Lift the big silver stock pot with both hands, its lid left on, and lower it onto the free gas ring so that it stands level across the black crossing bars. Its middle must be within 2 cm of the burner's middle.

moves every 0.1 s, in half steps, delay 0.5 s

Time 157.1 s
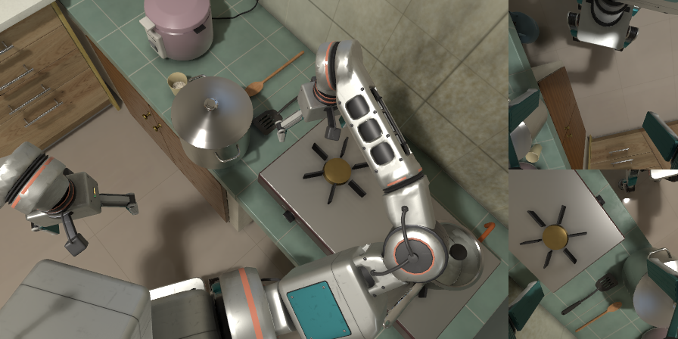C570 R540703348500600500403500475144e571657272 L425689292500600500403500475144e347651271

hold
R499508502e491496498 L499508502
R499526504498500499500e480494495 L499524504498500499500e497514503
R498548507e469500494 L498546509e492530508
R498566507496500499500e467510493 L497566511496500499500e489546520
R498572507e466518491 L494584523491500498500e486568539
R501568502e467522486 L491596534487500497500e483588557
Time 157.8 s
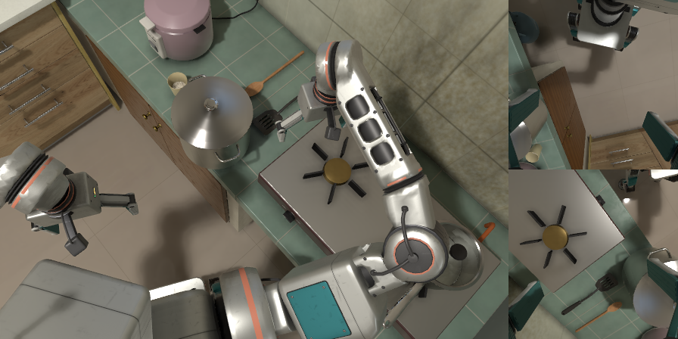C570 R540703348500600500403500475144e571657272 L425689292500600500403500475144e347651271

R501556498e465522481 L489600543482500497500e482600568
R500538494502500501500e461520473 L490586538484500496500e485594565
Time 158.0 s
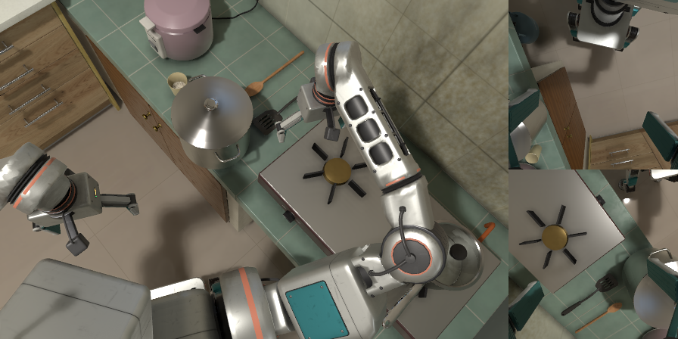C570 R540705349500600499403500475144e570657272 L425691293500600500403500475144e347652271

R502516493504500501500e460504470 L493556527
R502500493e470496475
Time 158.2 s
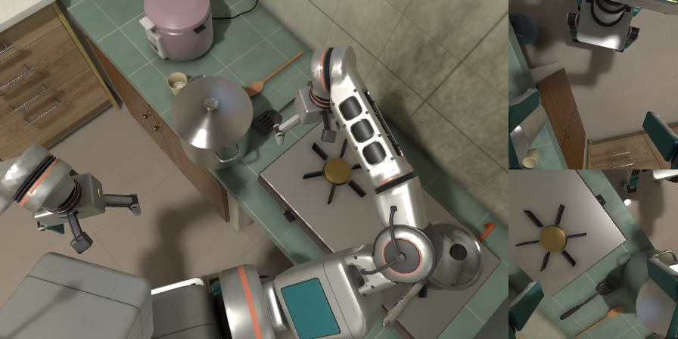C570 R540711349500600498403500475144e568657272 L424697294501600498403500475144e346655272

R502494493e481492485 L500506500
hold
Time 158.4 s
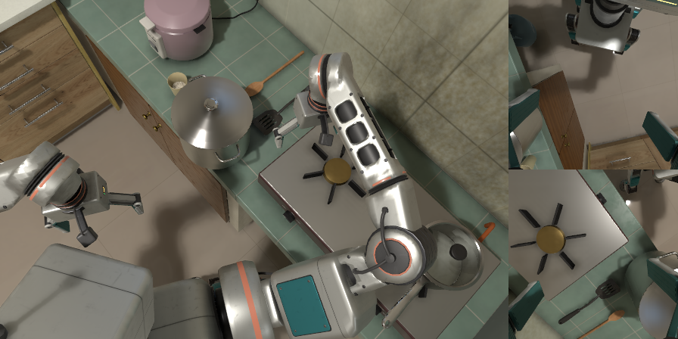C570 R540716350500600498403500475144e565659271 L424704296501600495403500475144e345661276

L501504502
hold
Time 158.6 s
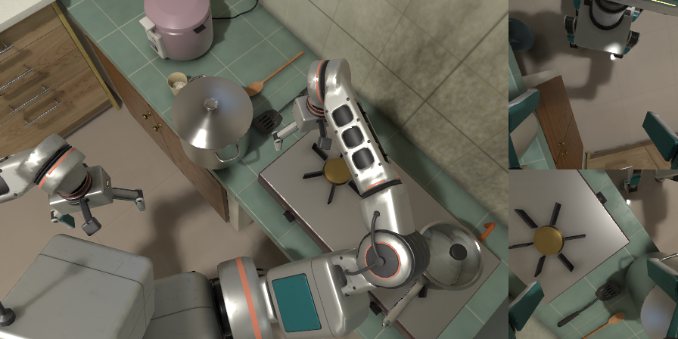C570 R540720349500600498403500475144e563661270 L423712300502599490403500475144e344669282

hold
R501500498 L499502498
